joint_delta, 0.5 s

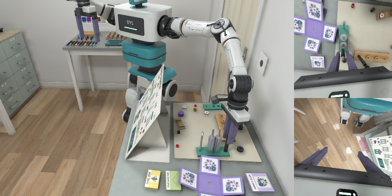R joints 128 34 -92 107 -54 99 -105, 355 -117 1167, 0 0 -100, 0 100 0, 128. L joints -41 106 2 54 -54 67 -77, 339 719 893, 0 0 -100, -65 -76 0, 25. Torso joints 379. Base. Camera 1054 912 1539, -63 -56 -55, -65 76 -3

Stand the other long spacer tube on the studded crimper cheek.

L642506428523461556517500 B500500500
